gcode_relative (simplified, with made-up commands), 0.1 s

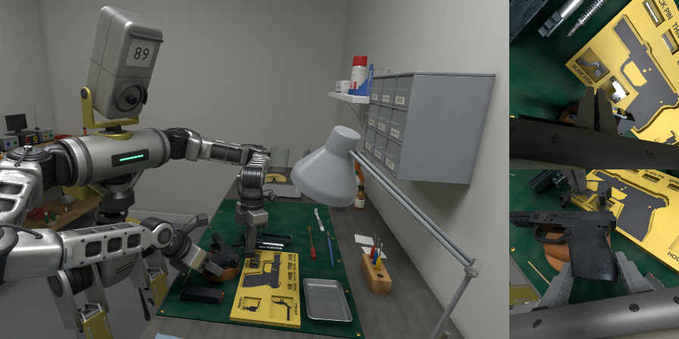R 369 30 935, 14 70 -70, 98 -20 0, 57. L 398 180 939, 0 0 -100, 88 -48 0, 3. Base. Camera 842 -518 1401, -51 82 -27, 84 54 4

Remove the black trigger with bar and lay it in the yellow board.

T1 G91 G1 X4.6 Y2.8 Z6.1 A-0.4 B0.3 C-1.5 S46.8
T2 G91 G1 X-6.7 Y2.7 Z18.1 A0.0 B0.0 C-1.0 S0.0
